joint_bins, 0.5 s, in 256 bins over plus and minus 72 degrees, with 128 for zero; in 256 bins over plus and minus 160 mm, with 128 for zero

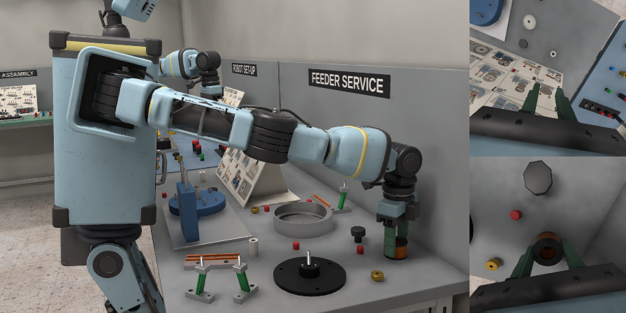R joints 80 34 -86 40 -95 75 -115, 579 -411 22, -1 0 -100, 85 52 -1, 51. L joints 107 78 -92 127 96 -94 58, 325 359 241, 0 0 -100, -16 99 0, 31. Torso joints 515. Base. Camera 13 -1227 494, 23 94 -24, 97 -25 -6

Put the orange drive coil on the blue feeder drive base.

129 131 128 135 127 130 132 96 128 128 128 128 128 128 128 72 128 128 128 128
